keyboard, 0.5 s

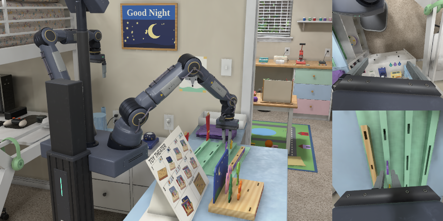R 315 683 1830, 0 100 0, -92 0 40, 18. L -408 379 2127, 0 100 0, -86 0 52, 110. Base. Camera 789, 0 27 96, 100 0 0

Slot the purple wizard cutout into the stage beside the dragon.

R> a1 f31
